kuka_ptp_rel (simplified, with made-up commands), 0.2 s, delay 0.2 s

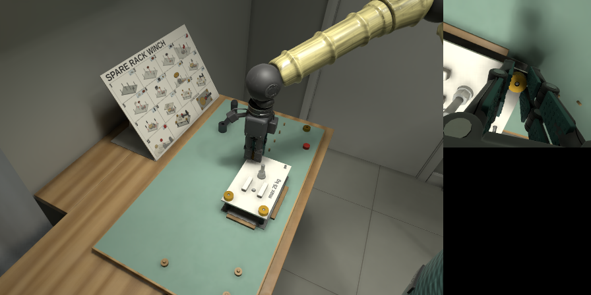R joints 123 35 57 113 -69 -70 44, 662 -93 88, 0 0 -100, 38 -93 0, 20. Torso joints 521. Camera 308 439 701, 49 -54 -69, -73 -69 2

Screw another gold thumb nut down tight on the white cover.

PTP_REL {A1 1.02, A2 -0.82, A3 -1.00, A4 -0.19, A5 1.10, A6 0.32, A7 9.60}
GRIP(12.1)
SET_torso({t1 -2.6})
